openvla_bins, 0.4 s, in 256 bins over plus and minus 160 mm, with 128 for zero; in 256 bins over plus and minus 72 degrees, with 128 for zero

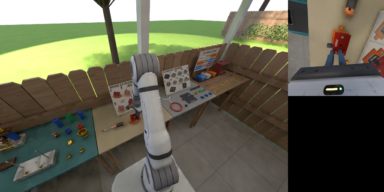R -56 165 857, 0 77 64, -68 -47 56, 14. Base. Camera 768, 0 -76 -65

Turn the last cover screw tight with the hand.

128 128 128 127 61 72 31 128 128 128
